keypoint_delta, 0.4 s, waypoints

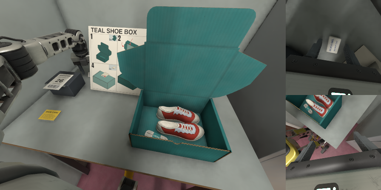R 342 165 52, -33 84 43, 79 0 61, 110. L -326 373 581, -6 98 16, 95 1 31, 62. Base. Head 17 45. Camera 1218, 0 71 71, 100 0 0

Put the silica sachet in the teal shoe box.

R500500500 L501511500500500500500500500 B500500500
